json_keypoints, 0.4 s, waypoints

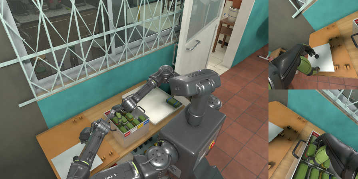R 495 49 165, 2 10 -99, 99 -14 0, 33, tips 15 14 124, 15 79 125, 6 45 63, -10 42 56, -22 41 51. L 432 283 218, 1 0 -100, -96 -28 -1, 50, tips 15 -14 124, 24 -79 125, 7 -79 125, -10 -40 66, -22 -39 60. Base. Camera -184 574 1089, 55 -56 -62, -72 -70 -1
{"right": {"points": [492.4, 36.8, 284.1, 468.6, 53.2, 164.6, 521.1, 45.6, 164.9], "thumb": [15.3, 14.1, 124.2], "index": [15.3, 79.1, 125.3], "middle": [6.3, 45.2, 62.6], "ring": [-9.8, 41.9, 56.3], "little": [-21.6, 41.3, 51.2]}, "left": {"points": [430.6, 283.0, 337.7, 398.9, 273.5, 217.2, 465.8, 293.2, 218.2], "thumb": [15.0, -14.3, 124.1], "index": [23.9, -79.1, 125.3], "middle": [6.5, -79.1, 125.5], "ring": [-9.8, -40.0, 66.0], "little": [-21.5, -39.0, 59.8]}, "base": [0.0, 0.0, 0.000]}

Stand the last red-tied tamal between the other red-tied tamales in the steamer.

{"right": {"points": [492.7, 36.8, 255.5, 476.7, 52.1, 136.1, 513.9, 46.7, 136.4], "thumb": [15.9, 22.5, 123.4], "index": [15.7, 70.7, 124.5], "middle": [6.3, 44.4, 63.1], "ring": [-9.9, 42.1, 56.0], "little": [-20.9, 40.4, 51.9]}, "left": {"points": [430.4, 282.9, 337.8, 398.9, 273.5, 217.3, 465.6, 293.1, 218.4], "thumb": [15.1, -14.1, 123.9], "index": [23.8, -79.3, 125.4], "middle": [6.5, -79.2, 125.4], "ring": [-9.8, -39.9, 65.9], "little": [-20.8, -39.0, 59.2]}, "base": [0.0, 0.1, 0.000]}
